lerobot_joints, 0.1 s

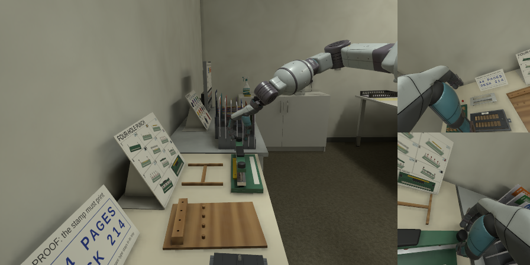R joints 53 97 -46 115 47 -57 81, 583 -642 122, 3 -2 -100, 75 -66 3, 40, tips 22 28 154, 34 88 155, 9 88 155. L joints 136 41 -71 99 76 -103 61, 725 149 589, 0 0 -100, -99 -12 0, 119, tips 22 14 152, 30 -130 154, 6 -130 154. Torso joints 449. Camera 868 541 479, -7 -96 -26, -100 8 -4
{"right_j1.pos": 53.3, "right_j2.pos": 97.3, "right_j3.pos": -46.5, "right_j4.pos": 114.7, "right_j5.pos": 46.8, "right_j6.pos": -56.7, "right_j7.pos": 81.1, "right_grip.pos": 33, "right_thumb_x.pos": 21.5, "right_thumb_y.pos": 28.2, "right_thumb_z.pos": 153.6, "right_index_x.pos": 33.7, "right_index_y.pos": 88.2, "right_index_z.pos": 154.7, "right_middle_x.pos": 9.4, "right_middle_y.pos": 88.1, "right_middle_z.pos": 154.7, "left_j1.pos": 136.3, "left_j2.pos": 40.6, "left_j3.pos": -71.1, "left_j4.pos": 99.5, "left_j5.pos": 76.3, "left_j6.pos": -103.0, "left_j7.pos": 60.7, "left_grip.pos": 100, "left_thumb_x.pos": 21.5, "left_thumb_y.pos": 13.6, "left_thumb_z.pos": 151.9, "left_index_x.pos": 29.9, "left_index_y.pos": -129.6, "left_index_z.pos": 153.6, "left_middle_x.pos": 5.8, "left_middle_y.pos": -130.1, "left_middle_z.pos": 154.5, "t1.pos": 448.8}

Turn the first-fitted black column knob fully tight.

{"right_j1.pos": 53.5, "right_j2.pos": 97.6, "right_j3.pos": -46.2, "right_j4.pos": 114.8, "right_j5.pos": 47.3, "right_j6.pos": -56.9, "right_j7.pos": 80.8, "right_grip.pos": 33, "right_thumb_x.pos": 21.3, "right_thumb_y.pos": 27.8, "right_thumb_z.pos": 153.2, "right_index_x.pos": 33.2, "right_index_y.pos": 88.4, "right_index_z.pos": 154.8, "right_middle_x.pos": 9.4, "right_middle_y.pos": 88.0, "right_middle_z.pos": 154.7, "left_j1.pos": 136.3, "left_j2.pos": 40.6, "left_j3.pos": -71.1, "left_j4.pos": 99.5, "left_j5.pos": 76.3, "left_j6.pos": -103.0, "left_j7.pos": 60.6, "left_grip.pos": 100, "left_thumb_x.pos": 21.5, "left_thumb_y.pos": 13.6, "left_thumb_z.pos": 151.9, "left_index_x.pos": 29.9, "left_index_y.pos": -129.6, "left_index_z.pos": 153.6, "left_middle_x.pos": 5.8, "left_middle_y.pos": -130.1, "left_middle_z.pos": 154.5, "t1.pos": 448.9}
